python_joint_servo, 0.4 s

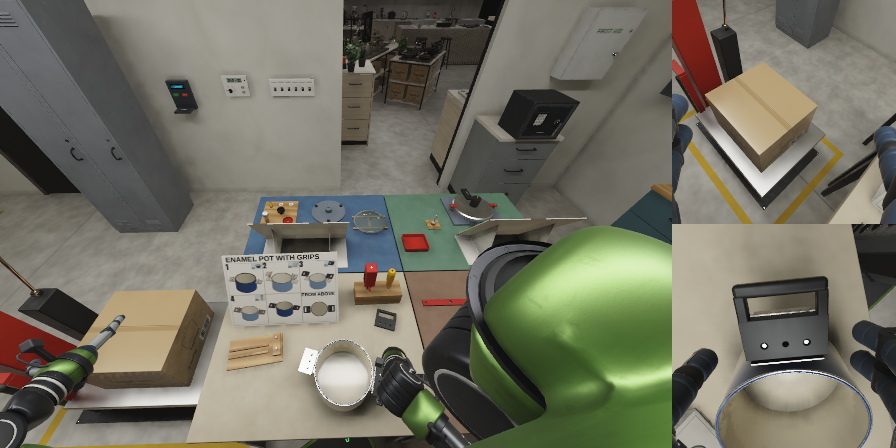R joints -10 -54 138 -35 -63 -114, 184 -255 1030, 0 3 -100, -71 71 2, 96, tips 0 -57 145, 12 56 147, -12 56 147. L joints 31 -1 129 53 -84 68, 561 366 1266, 82 22 -53, 25 -97 0, 126, tips 0 75 145, 12 -74 147, -12 -74 147. Torso joints 839. Base. Camera 101 -40 1848, 61 -35 -71, -50 -87 0
right.servo_j([-0.183, -0.943, 2.402, -0.608, -1.103, -1.986])
right.gripper.move(0.096)
right.move_thumb(0.000, -0.057, 0.145)
right.move_index(0.012, 0.056, 0.147)
right.move_middle(-0.012, 0.056, 0.147)
left.servo_j([0.535, -0.021, 2.247, 0.929, -1.461, 1.183])
left.gripper.move(0.126)
left.move_thumb(0.000, 0.075, 0.145)
left.move_index(0.012, -0.074, 0.147)
left.move_middle(-0.012, -0.074, 0.147)
torso.move(0.839)
base.move(0.000, 0.000, 0.000)

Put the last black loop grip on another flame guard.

right.servo_j([-0.183, -0.949, 2.431, -0.601, -1.123, -2.001])
right.gripper.move(0.097)
